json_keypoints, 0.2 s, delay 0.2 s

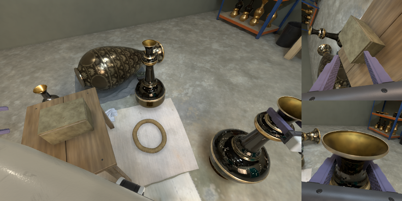R 611 -351 552, 94 25 -21, 26 -97 0, 64. L 195 535 633, 73 -35 -58, -67 -24 -70, 60. Head 20 50. Camera 144 26 993, 60 22 -77, 34 -94 0
{"right": {"points": [497.7, -381.7, 577.6, 600.2, -311.0, 552.0, 621.8, -391.9, 551.8]}, "left": {"points": [106.7, 577.0, 702.7, 167.6, 525.2, 604.7, 221.5, 544.5, 660.6]}, "head": [0.352, 0.871]}

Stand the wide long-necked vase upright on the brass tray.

{"right": {"points": [498.5, -380.1, 559.1, 602.5, -314.4, 534.4, 621.5, -385.5, 534.6]}, "left": {"points": [105.7, 577.5, 702.2, 166.9, 525.7, 604.4, 220.6, 545.0, 660.4]}}
